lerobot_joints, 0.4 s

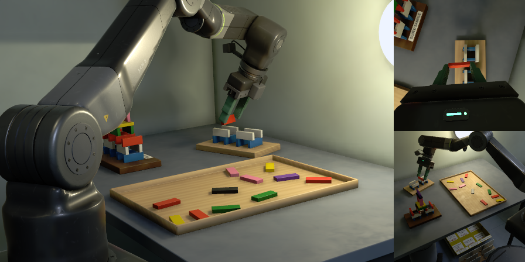R joints -24 67 28 30 81 -84, 724 349 897, -12 48 -87, 97 24 0, 51. Torso joints 415. Camera -334 -836 1194, 61 76 -20, 77 -63 -5
{"j1.pos": -23.7, "j2.pos": 67.2, "j3.pos": 28.1, "j4.pos": 29.9, "j5.pos": 80.6, "j6.pos": -84.4, "grip.pos": 46, "t1.pos": 415.0}

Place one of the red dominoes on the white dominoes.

{"j1.pos": -23.0, "j2.pos": 74.3, "j3.pos": 18.5, "j4.pos": 44.2, "j5.pos": 78.8, "j6.pos": -82.2, "grip.pos": 41, "t1.pos": 415.0}
